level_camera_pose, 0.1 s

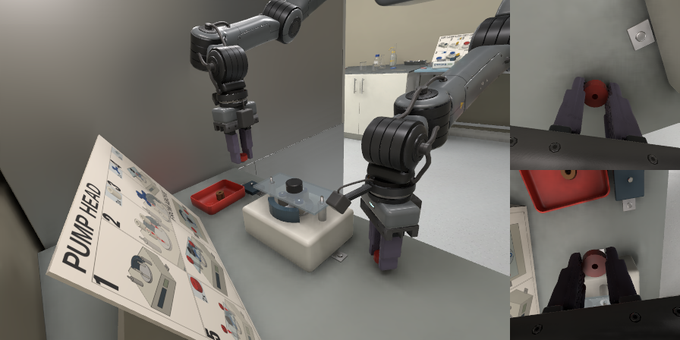R -61 229 607, 0 100 0, 75 0 66, 27. L 183 354 366, 0 100 0, -4 0 100, 26. Base. Camera 1199, -5 41 91, 99 12 0
R485557402500600500575500566027 L546589342500600500496500600026 B500500500

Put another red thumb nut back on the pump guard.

R487557399500600500542500591019 L544582343500600500519500598018
